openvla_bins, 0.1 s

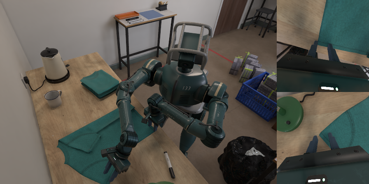R -133 375 831, -45 85 28, -62 -53 58, 36. L 82 198 1054, 0 74 67, -62 -53 58, 34. Base. Camera 1767, 0 -74 -67

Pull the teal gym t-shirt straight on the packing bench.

125 131 131 127 128 128 83 127 129 130 128 128 128 79 128 128 128
